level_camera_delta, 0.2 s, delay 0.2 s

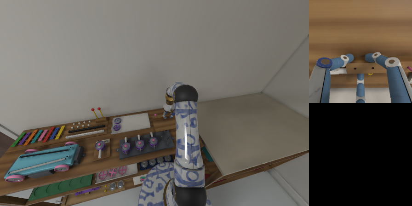R 115 676 599, -2 100 0, -96 -2 29, 37, tips 0 -26 145, 21 8 144, -27 16 147. Base. Camera 1486, 0 66 75, 100 0 0

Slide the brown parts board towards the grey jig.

R499486500499500499506t500497500i504503500m499501499 B500500500
